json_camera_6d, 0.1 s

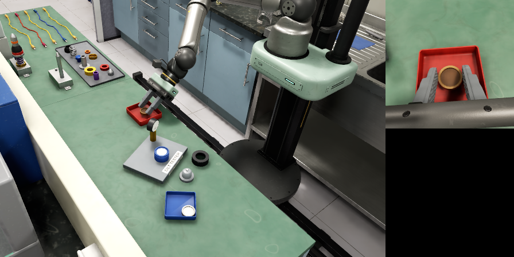R -167 -73 1208, -63 78 3, -63 -54 56, 36. Camera 768, 7 -76 -65
{"arm": {"position": [-0.167, -0.073, 1.208], "rotation": [-0.450, -0.333, -0.828, -0.632, -0.537, 0.559], "gripper": 0.036}}

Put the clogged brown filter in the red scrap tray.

{"arm": {"position": [-0.168, -0.069, 1.212], "rotation": [-0.452, -0.333, -0.828, -0.631, -0.536, 0.560], "gripper": 0.034}}
